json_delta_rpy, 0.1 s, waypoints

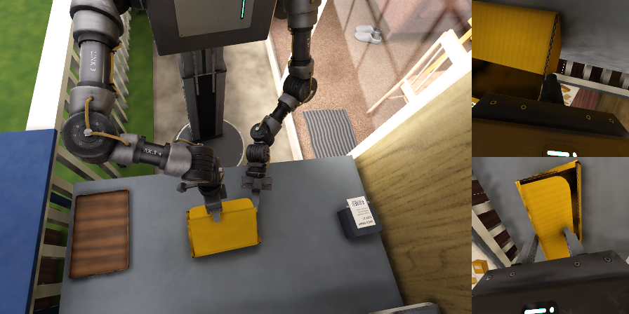R 580 -116 180, 39 4 -92, -92 8 -39, 51. L 592 32 89, 89 -30 -35, 32 95 -1, 0. Base. Camera 742 -162 1023, -36 18 -91, 28 96 8

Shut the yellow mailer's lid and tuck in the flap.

{"right": {"position": {"x": 0.4, "y": 0.8, "z": -29.7}, "rotation": {"roll": -0.6, "pitch": -5.0, "yaw": 0.0}, "grip": 0.44}, "left": {"position": {"x": -0.7, "y": -0.1, "z": -10.0}, "rotation": {"roll": 0.8, "pitch": 1.5, "yaw": -0.2}}}
